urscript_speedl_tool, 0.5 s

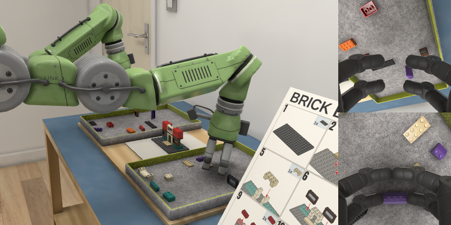R 111 399 808, -17 98 4, 21 0 98, 0, tips 18 -9 130, 18 4 130, -18 22 130, -18 -22 130. L -126 324 1162, 24 97 0, -3 0 100, 24, tips 19 20 131, 18 -20 130, -18 -20 130, -18 20 130. Base. Camera 425, 0 31 95, 100 -1 0

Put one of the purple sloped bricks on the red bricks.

speedl(in_tool([0.007, 0.001, -0.039, 0.00, 0.00, 0.00]), a=5) # right
rq_move(255) # right
set_thumb([0.000, 0.000, 0.000]) # right
set_index([0.000, 0.000, 0.000]) # right
set_middle([0.000, 0.000, 0.000]) # right
set_ring([0.000, 0.000, 0.000]) # right
speedl(in_tool([0.000, 0.000, 0.000, 0.00, 0.00, 0.00]), a=5) # left
rq_move(207) # left
set_thumb([0.000, 0.000, 0.000]) # left
set_index([0.000, 0.000, 0.000]) # left
set_middle([0.000, 0.000, 0.000]) # left
set_ring([0.000, 0.000, 0.000]) # left
set_base([0.000, 0.000, 0.000])
